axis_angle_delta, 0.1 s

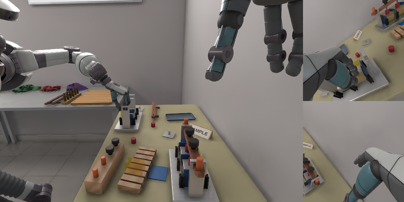R 679 -612 430, 0 0 -100, 100 0 0, 119, tips 21 -14 152, 30 130 154, 6 130 155. L 608 123 110, 4 -2 -100, -93 37 -5, 0, tips 21 -49 153, 34 -67 155, 9 -69 154. Base. Camera 446 -784 461, 35 88 -32, 93 -37 -2

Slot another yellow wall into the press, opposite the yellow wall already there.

right position: 0.0 0.0 0.0; thumb: 0.0 0.0 0.0; index: 0.0 0.0 0.0; middle: 0.0 0.0 0.0
left position: 0.0 0.0 -0.6; rotation: -0.15 -0.85 -0.50 0.1; thumb: 0.2 -1.8 -0.7; index: -0.2 0.9 -0.3; middle: -0.1 0.7 -0.3
base: 0.0 0.0 0.0
